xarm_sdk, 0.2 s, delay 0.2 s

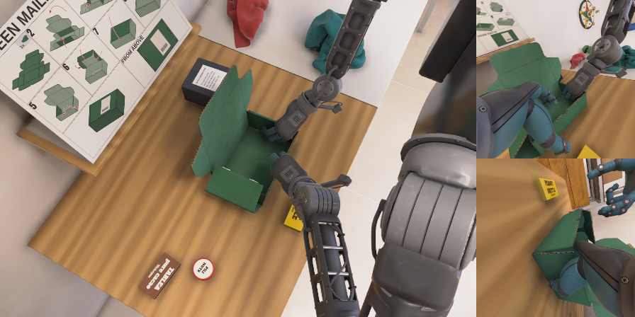R 398 -80 20, 61 2 -79, -2 100 1, 4, tips 16 38 123, 19 56 124, 5 57 123, -12 57 121. L 277 64 136, 3 -28 -96, -91 39 -14, 75, tips 15 -2 124, 23 -92 126, 6 -92 125, -10 -40 66. Base. Camera 161 483 1138, 23 -36 -91, -88 -47 -4
right.set_servo_cartesian([398.4, -80.3, 20.2, 179.6, 37.6, -179.0])
right.set_gripper_position(33)
right.move_thumb(15.8, 38.0, 122.7)
right.move_index(19.4, 56.4, 124.1)
right.move_middle(4.8, 57.1, 123.2)
right.move_ring(-12.2, 56.6, 121.3)
left.set_servo_cartesian([277.4, 64.4, 136.3, -171.4, -14.0, -115.2])
left.set_gripper_position(661)
left.move_thumb(15.0, -2.0, 124.5)
left.move_index(23.4, -91.8, 125.6)
left.move_middle(6.0, -91.7, 125.3)
left.move_ring(-10.2, -40.5, 65.8)
base.move(0.0, 0.0, 0.0)

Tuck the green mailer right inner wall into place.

right.set_servo_cartesian([397.3, -81.6, 14.2, 179.5, 38.8, -178.9])
right.set_gripper_position(0)
right.move_thumb(18.8, 65.1, 109.8)
right.move_index(19.6, 42.5, 118.3)
right.move_middle(4.9, 51.8, 120.3)
right.move_ring(-11.5, 52.8, 119.5)
left.set_servo_cartesian([310.1, 47.2, 133.0, -167.8, -11.9, -132.3])
left.set_gripper_position(663)
left.move_thumb(15.1, -2.1, 124.5)
left.move_index(23.4, -92.0, 125.6)
left.move_middle(6.0, -91.9, 125.3)
left.move_ring(-10.2, -40.5, 65.9)
base.move(0.0, -0.1, 0.0)
